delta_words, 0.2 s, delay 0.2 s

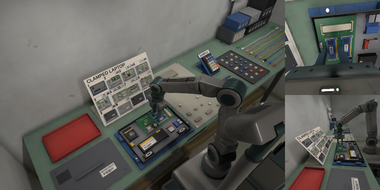R 67 931 731, 1 100 0, 60 -1 -80, 34. Base. Camera 986, -1 73 68, 100 2 0

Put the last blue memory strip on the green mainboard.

R right 44 up 26 away 38 cw 14 close 1 B500500500
